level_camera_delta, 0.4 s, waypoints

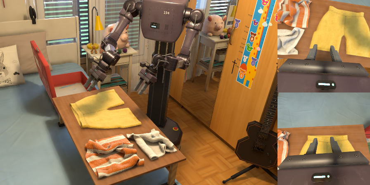R -239 795 1434, -55 77 -32, -50 0 86, 40. L 49 802 1439, -50 82 -29, -50 0 86, 40. Base. Camera 1751, 3 49 87, 100 -6 0

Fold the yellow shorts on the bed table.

R501500499 L501500500500500500500 B566564512
